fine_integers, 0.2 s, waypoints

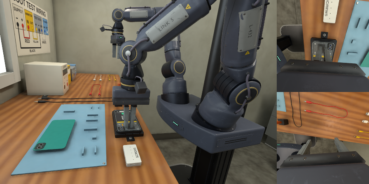R 370 -361 1037, 1 -1 -100, 14 -99 1, 80. L 419 144 850, 0 0 -100, 99 -11 0, 7. Camera 550 571 1085, -33 -90 -27, -94 32 7
37009,-36053,103698,31259,2238,73,8000,41937,14417,85022,23331,20987,48,690

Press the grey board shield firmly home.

37005,-36068,103702,31256,2237,70,8000,41803,14391,85014,23337,20990,33,844
